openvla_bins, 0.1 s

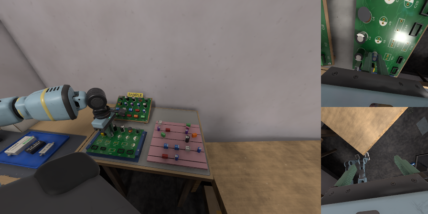R 424 260 73, 0 81 59, 85 31 -43, 110. L -259 134 557, 0 81 59, -14 58 -80, 14. Base. Head 32 36. Camera 472, 0 -81 -59

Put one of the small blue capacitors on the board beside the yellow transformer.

128 128 128 128 128 128 255 128 128 128 128 128 128 68 128 128 128 128 128
